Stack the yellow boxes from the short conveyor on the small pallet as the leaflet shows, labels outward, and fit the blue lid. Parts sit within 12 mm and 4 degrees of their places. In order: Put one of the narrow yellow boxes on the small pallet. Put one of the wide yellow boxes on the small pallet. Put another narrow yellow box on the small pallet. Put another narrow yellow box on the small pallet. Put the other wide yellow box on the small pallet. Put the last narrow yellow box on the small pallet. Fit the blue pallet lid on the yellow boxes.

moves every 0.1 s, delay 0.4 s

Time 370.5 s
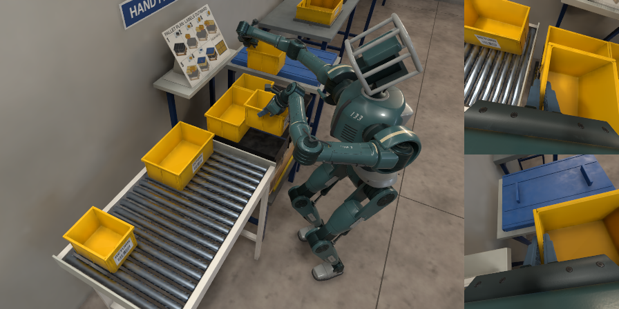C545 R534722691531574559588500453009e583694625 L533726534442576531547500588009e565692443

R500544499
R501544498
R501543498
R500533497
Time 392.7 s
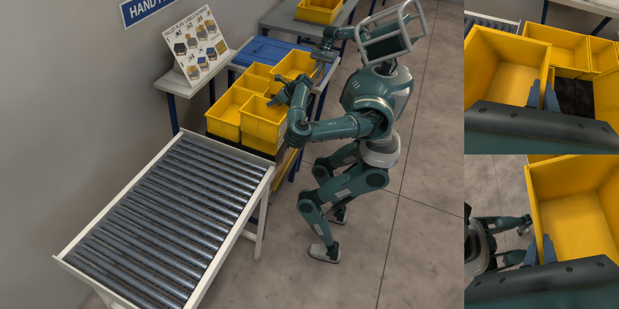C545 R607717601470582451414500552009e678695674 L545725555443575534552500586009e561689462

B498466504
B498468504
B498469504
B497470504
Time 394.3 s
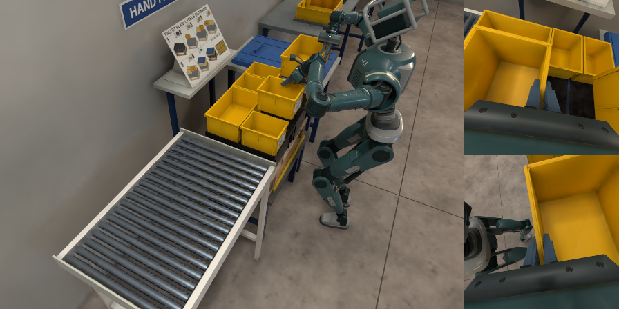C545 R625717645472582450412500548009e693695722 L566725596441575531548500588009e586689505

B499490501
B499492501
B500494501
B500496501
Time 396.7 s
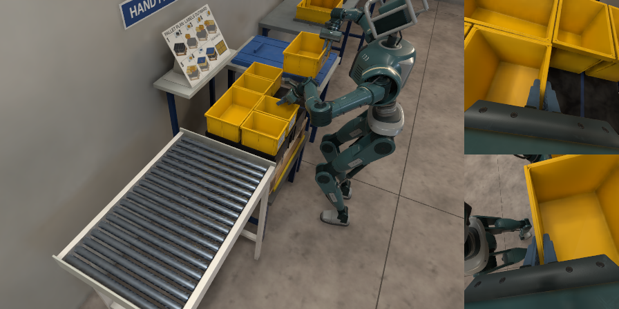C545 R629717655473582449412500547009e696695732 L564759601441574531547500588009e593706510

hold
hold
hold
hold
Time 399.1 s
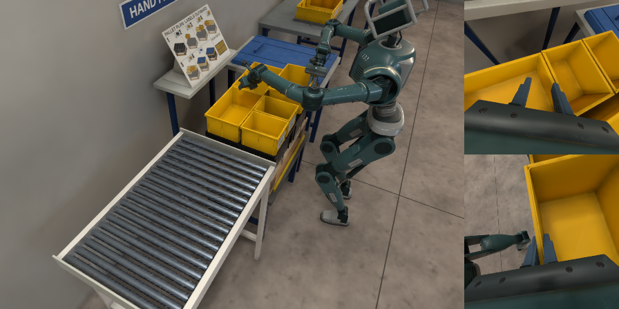C545 R609752619473582449411500546009e652707717 L517742615470576557589500546041e585699530

R497505500 L501501501
R499504500
R500503500
hold
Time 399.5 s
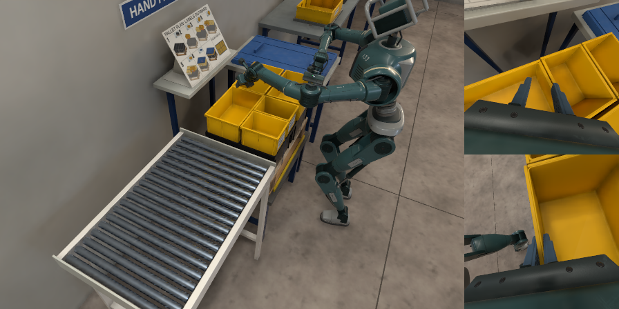C545 R607761619473582450411499546009e651712716 L515742618471576558590501544041e585700534

hold
hold
hold
hold
L499500500
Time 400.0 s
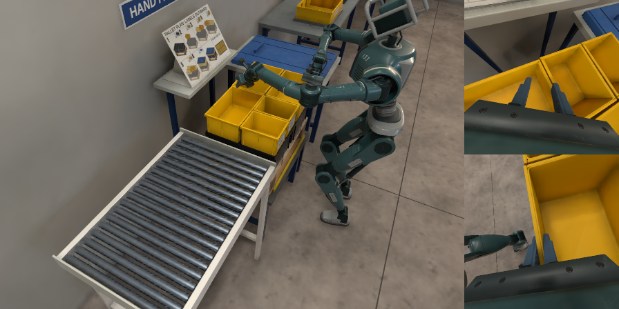C545 R606762619472582450411498546009e651712715 L515743618471576558590501544041e585700534

hold
L499500500
hold
hold
R500504500500500498540 L500500500500500500514
R500504500500500498540
R500504500500500499540
R501501500500500500536
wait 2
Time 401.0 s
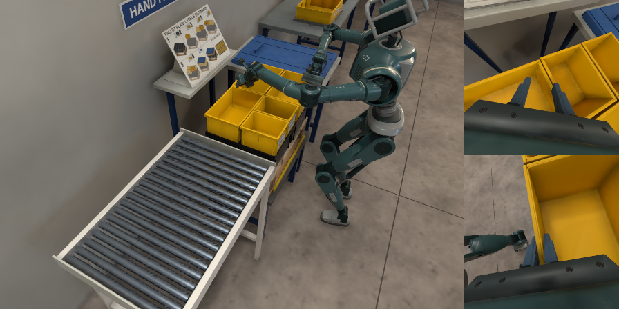C545 R606762619473582450412499547015e651713715 L515743618471577558590501544048e585700535

R500500500
hold
R500497500
R500485500
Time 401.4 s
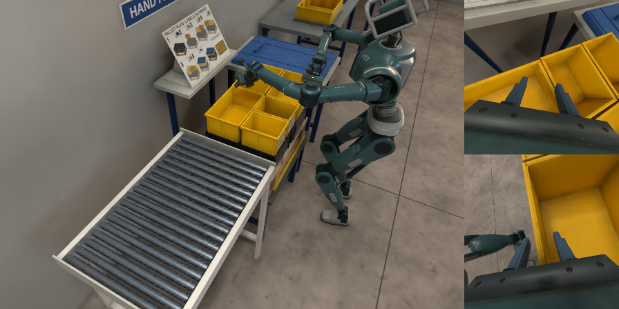C545 R606763619473582450411500547051e651713715 L515743618471577558590501544055e585700534

R498472501
R492462503501505498500
R485459506502510496500e491473497
R477474511504518494500e487477491
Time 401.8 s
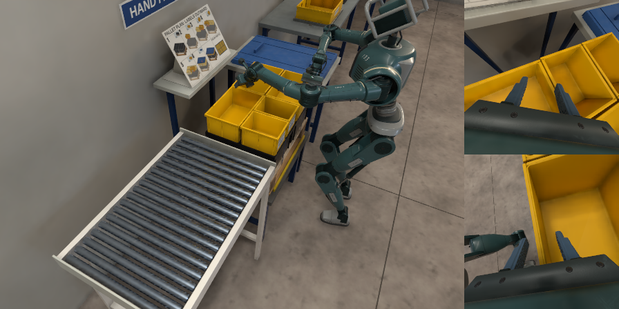C545 R606762619473582450411500546056e651713715 L515743618471577558590501544055e585700534

R470493516506525492500e485485488
R467501518507528492500e483489485
R469502518507529493500e484488486
R471502519506529494500
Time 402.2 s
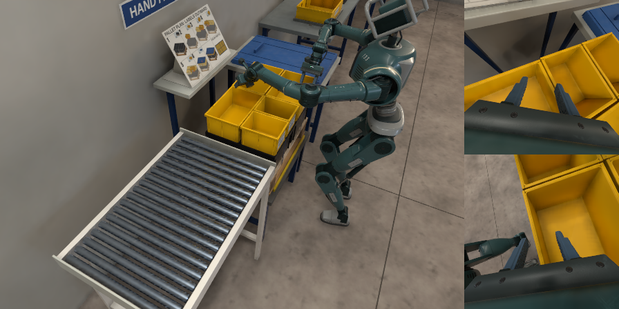C545 R601746621471585455417502556056e648704715 L515743618471576558590501544055e585700534

R473501519506529496500
R475501518506529497500
R477501518505530498500
R479501519505530499500
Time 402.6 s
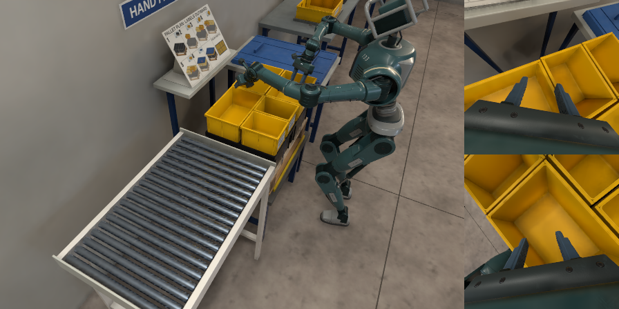C545 R588746628467591476448503585056e642698709 L515743618471577558590501544055e585700534

R481501518505530500500
R483500517506530501500
R485500517506529502500
R486499516505529504500
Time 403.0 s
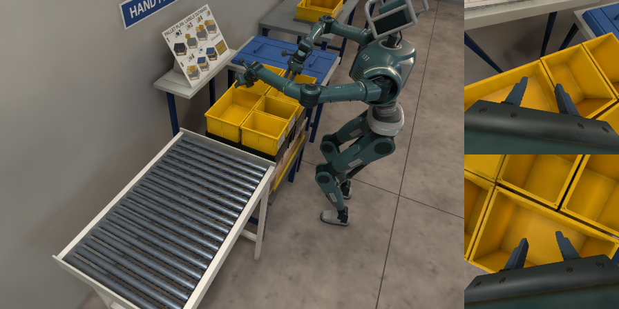C545 R577746637466594499490498600056e636695702 L515743618471577558590501544055e585700534

R488499516505529505500
R490500515506529505500
R492500514506529506500
R494499513506528507500
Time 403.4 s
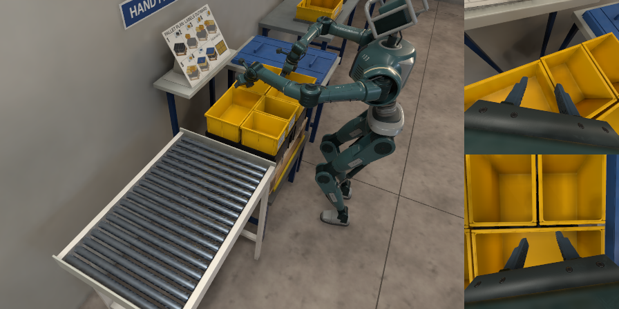C545 R570746644469593521535491593056e631694695 L515743618471577558590501544055e585700534

R496499513507528508500
R498498511507528509500e493498482
R499496509507527509500e493489479
R500495508506523508500e495484481
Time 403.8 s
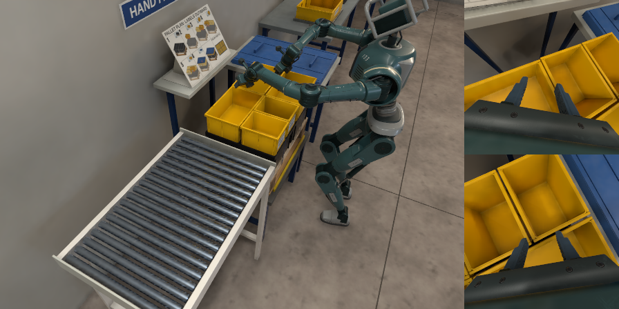C545 R566746651475588541572489568056e627693688 L515743618471577558590501544055e585700534

R500495506505517507500e497488486
R500497503503509504500e498493491
hold
hold
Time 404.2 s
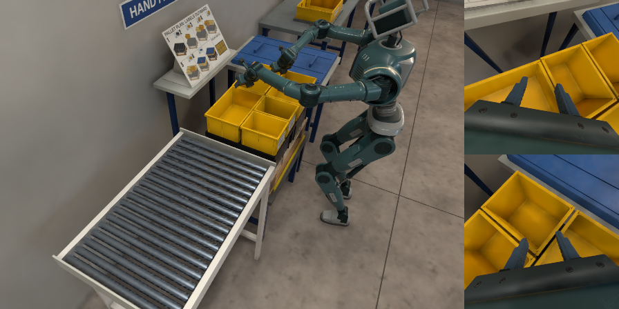C545 R565745655485580558595495532056e624692680 L515743618471577558590501544055e585700534

R500500500500500500500 B500500499
B500498491
B500494475
L500500501 B500489458
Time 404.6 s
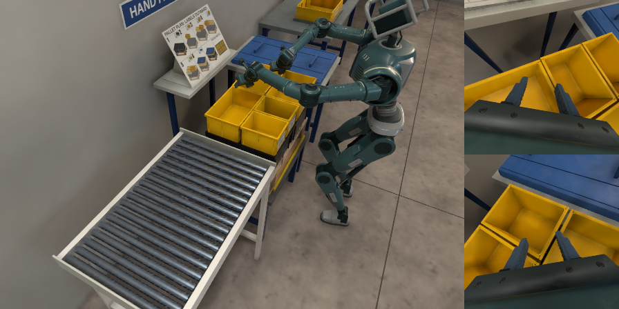C545 R565744657488577563598499521056e623688675 L515743618471577558590501544055e585700534

B500486445
B500484437
B500484434
B500484437
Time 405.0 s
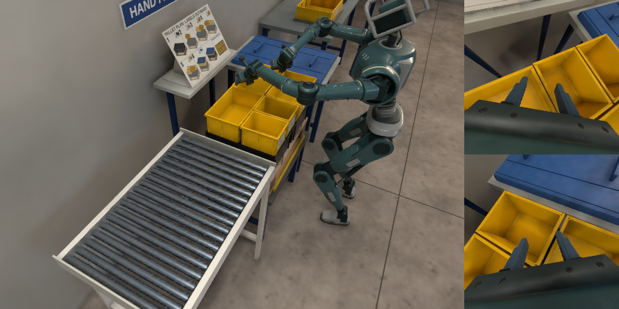C545 R568744664491577564599498516056e626688678 L516743628474576559592500539055e583700539

B500486445
B500489457
B500494472
B500498487
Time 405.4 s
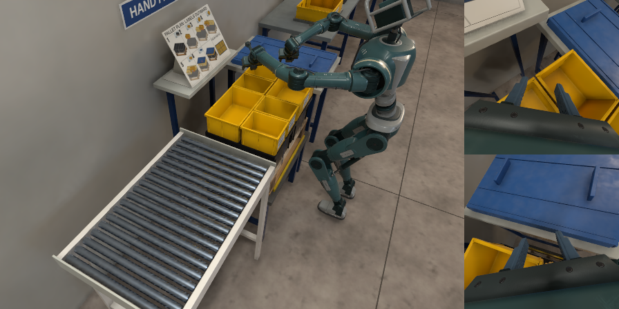C545 R586744693503577564600499497056e644688695 L528743668486577563598501521055e577700566

B501498489
B502494476
B504490458
B505487443
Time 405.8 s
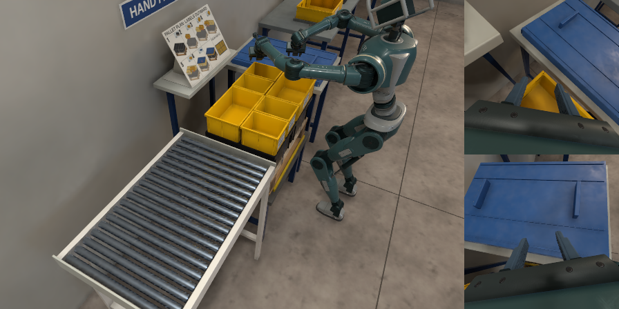C545 R599744709510577563599499485056e660688706 L539743690493577564600501510055e575700586

B506485436
B506484434
B505485437
B504487445
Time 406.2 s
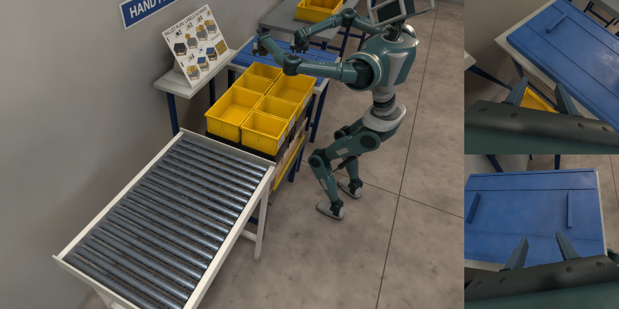C545 R610744720516577562597499476056e667688710 L548743707499576564600501500055e575700598

B503490458
B502494475
hold
hold
